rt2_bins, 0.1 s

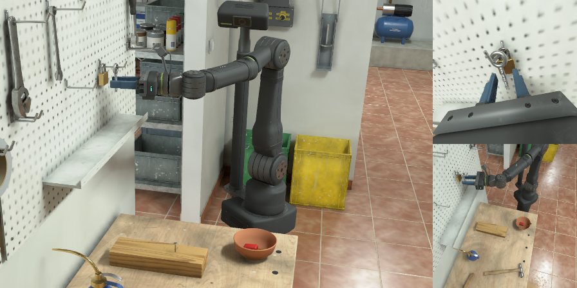R 19 -597 1406, -54 -84 0, -84 54 0, 34. Camera 1522 -1299 1862, -76 54 -36, 57 82 4

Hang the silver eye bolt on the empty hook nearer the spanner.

0 128 128 128 128 128 128 248
